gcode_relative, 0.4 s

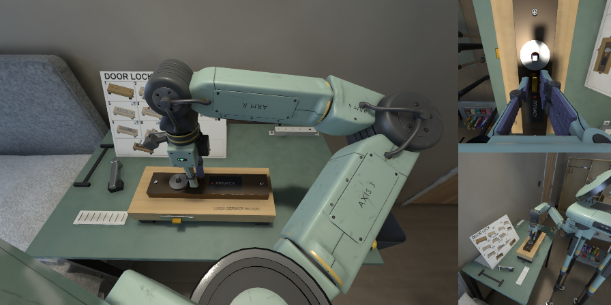R 443 213 141, 0 0 -100, 93 36 0, 19. Base. Head 22 48. Camera 229 29 533, 62 25 -74, 37 -93 0

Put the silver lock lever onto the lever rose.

G91 G1 X0.9 Y31.5 Z30.6 A0.1 B-0.1 C-6.7 S19.2
